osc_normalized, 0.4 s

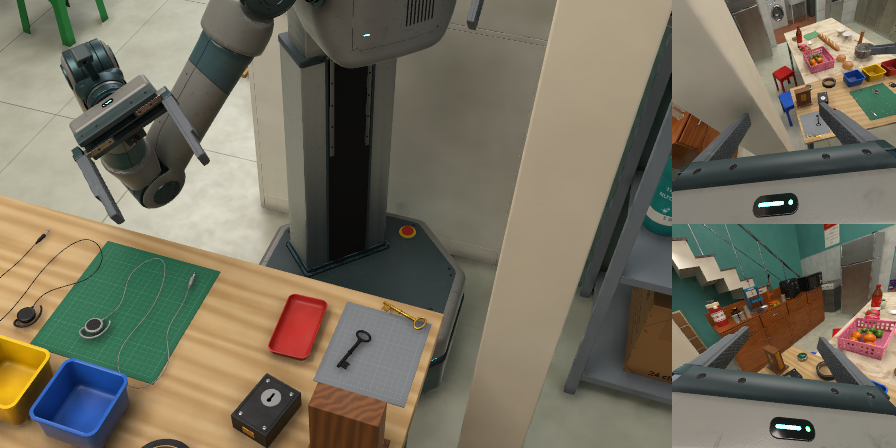R 412 -533 347, 99 9 -14, 3 -92 -39, 128. L 480 -16 492, 60 -60 -53, -75 -65 -11, 128. Camera 1221 -660 1064, -63 31 -71, 44 90 0

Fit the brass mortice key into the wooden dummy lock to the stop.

[0.000, 0.001, 0.085, 0.000, 0.000, 0.000, -1.00, -0.001, 0.000, 0.086, 0.000, 0.000, 0.000, -1.00]
